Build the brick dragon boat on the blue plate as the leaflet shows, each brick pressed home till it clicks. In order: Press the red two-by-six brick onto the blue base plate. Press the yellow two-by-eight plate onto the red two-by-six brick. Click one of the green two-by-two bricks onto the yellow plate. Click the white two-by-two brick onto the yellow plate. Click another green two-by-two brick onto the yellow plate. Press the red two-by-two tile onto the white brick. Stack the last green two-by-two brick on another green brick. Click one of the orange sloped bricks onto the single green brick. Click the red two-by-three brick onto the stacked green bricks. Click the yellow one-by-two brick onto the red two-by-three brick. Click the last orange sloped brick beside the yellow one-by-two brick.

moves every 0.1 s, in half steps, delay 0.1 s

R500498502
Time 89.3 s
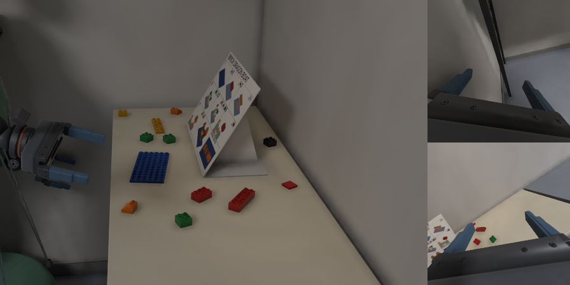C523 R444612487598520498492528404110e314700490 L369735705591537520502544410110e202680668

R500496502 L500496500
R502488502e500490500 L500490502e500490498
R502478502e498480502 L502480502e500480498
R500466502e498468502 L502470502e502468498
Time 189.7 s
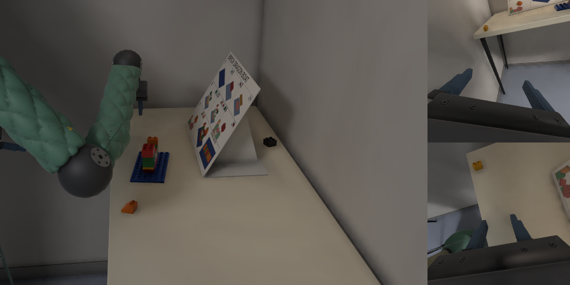C523 R436650654495588548599500510050e433628505 L345675660584537540522544413110e190619585

R462514602502494498500
R465512599
R465512599500496500500
R466512595502496500500
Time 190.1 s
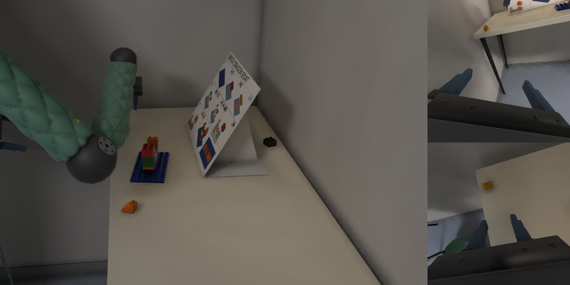C523 R428654678493587548599500514050e431630526 L345675660584537540522544413110e190619585

R468510585502496500500
R473506574
R478504559502498498500
R489502530
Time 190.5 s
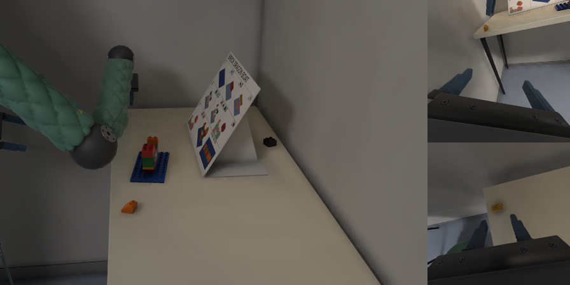C523 R422656696492587549599500516050e428631544 L345675660584537540522543413110e190619585

hold
R499496496500500500500
hold
R498500500
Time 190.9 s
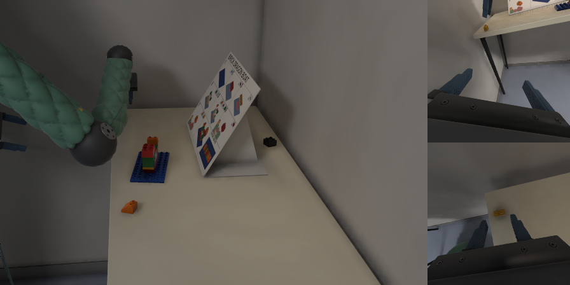C523 R421657699492587549599500517050e427631548 L345675660584537540522544413110e190619585

R498514508
R498530516
R497542522
R495542523
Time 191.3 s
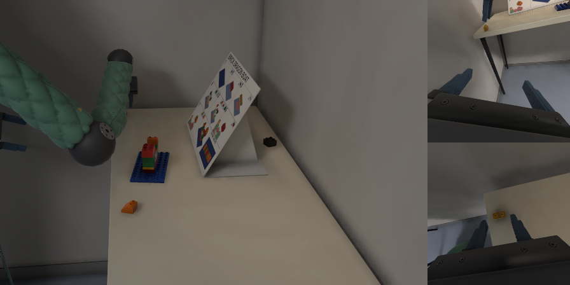C523 R420662701492587549599500517050e426631549 L345675660584537540522543413110e190619586

R495538521e479512522
R496528516
R499514506
hold
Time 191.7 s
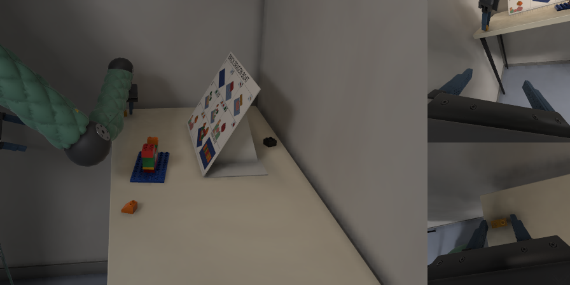C523 R420670705492587549599500517050e422633553 L345675660584537540522543413110e190619586

R498498498
R498496500500502500460
R498496500500502500460
R498496498500500500460
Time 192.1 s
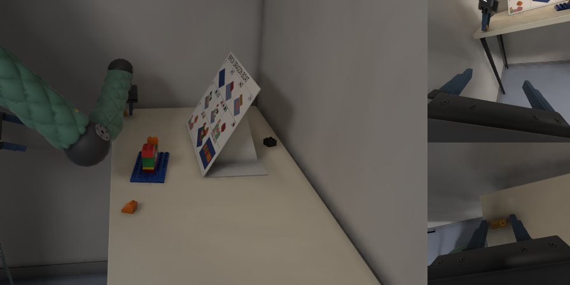C523 R420670706492587549599500516049e422633554 L345675660584537540522544413110e190619585

R498498498500500500469
hold
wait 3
R501470496
R501442496
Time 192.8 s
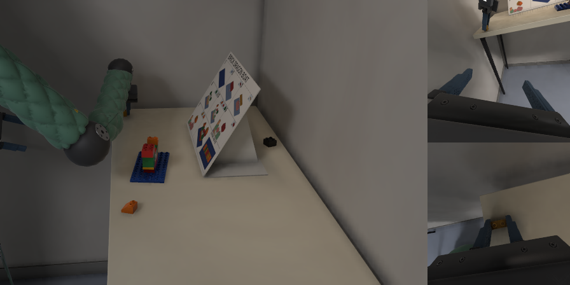C523 R420670706492587549599500516031e422634554 L345675660584537540522543413110e190619586

R502414490
R504404481500502500500
R510404465500504500500
R516408448e528484467
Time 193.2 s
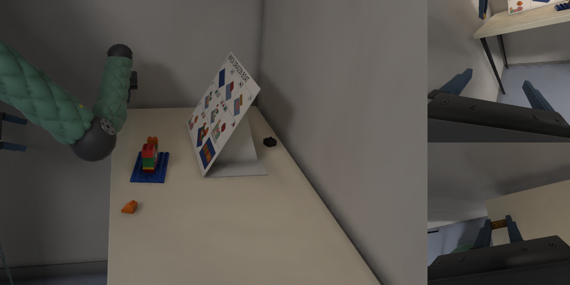C523 R420655704493587549599500515031e427629553 L345675660584537540522543413110e190619586

R523426425500504500500
R528446412
R533468401500504502500
R532486397
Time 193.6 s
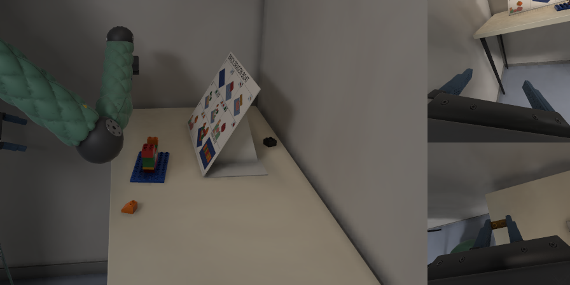C523 R425639690494587549599499513031e433627542 L345675660584537540522543413110e190619586

R532496397500504500500
R532498397e503500398
R534498397500504500500
R532498397
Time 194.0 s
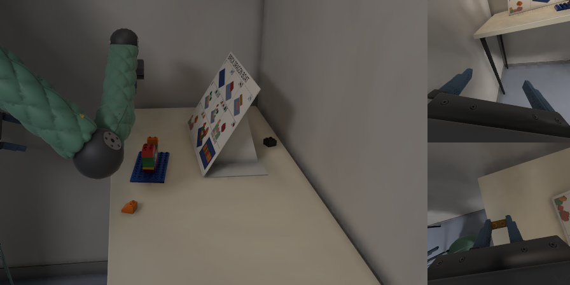C523 R431637671495587549600500510031e436626521 L345675660584537540522544413110e190619586

R532498397500504500500
R532498397
R531498398500504500500
R533498399
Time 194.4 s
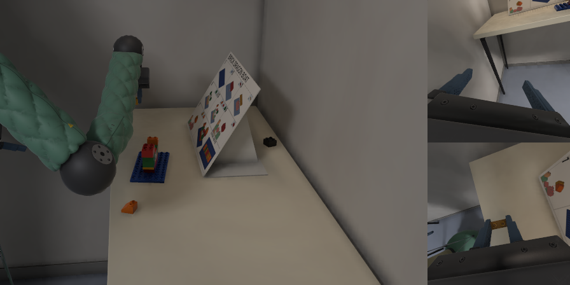C523 R439638646497587550600500507031e435623498 L345675660584537540522544413110e190619586

R531500398500504500500
R531498398
R531498398498504500500
R531496400
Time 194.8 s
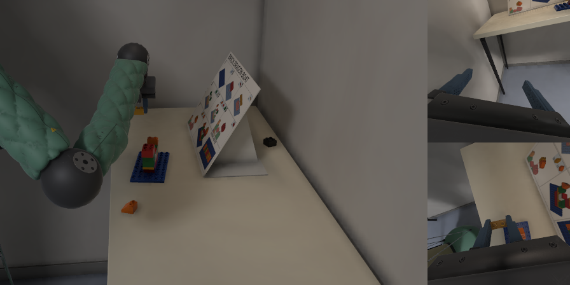C523 R447638623498586550600500504031e432617474 L345675659584537540522544413110e190619586

R532500397500504502500
R531502400
R529508410500504500500
R523514427
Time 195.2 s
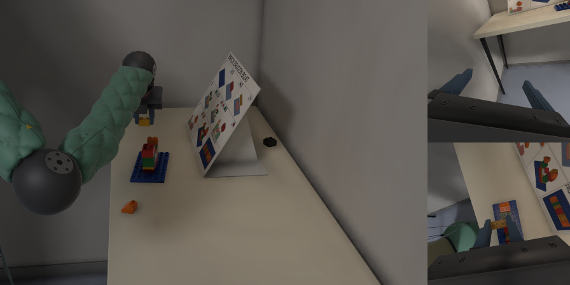C523 R454638602499587550600501502031e427607453 L345675659584537540522544413110e190619586

R513526452
R507528477
R502520492
R498506500
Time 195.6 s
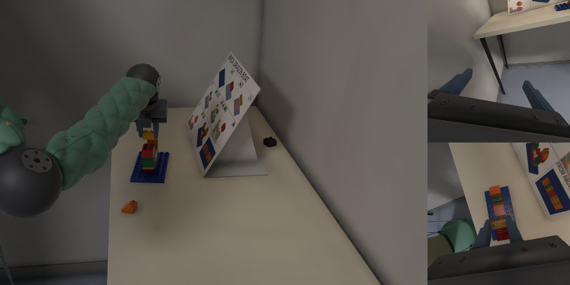C523 R458643590499587550600500501031e423602443 L345675660584537540522544413110e190619586

hold
hold
hold
R498502502
R497506503498502500500
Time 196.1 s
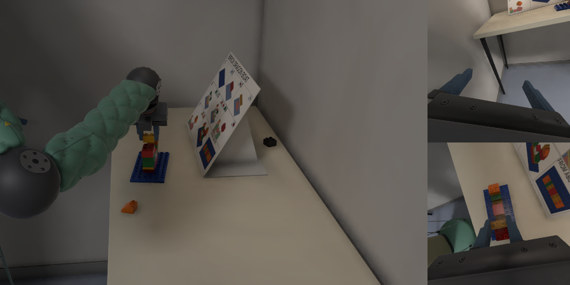C523 R458644590500587550600500501031e423602443 L345675660584537540522544413110e190619586

R495508503
R496508501
R498508502
R498508502
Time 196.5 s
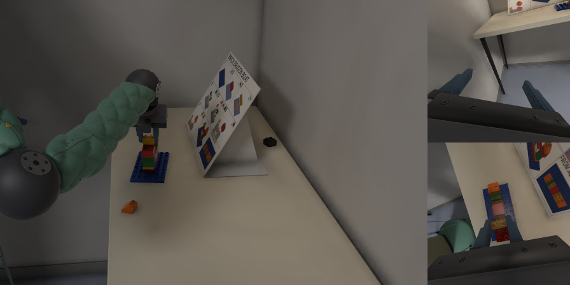C523 R458646590500587549600500500031e422603443 L345675660584537540522544413110e190619586

R498510500
R498512500
hold
hold
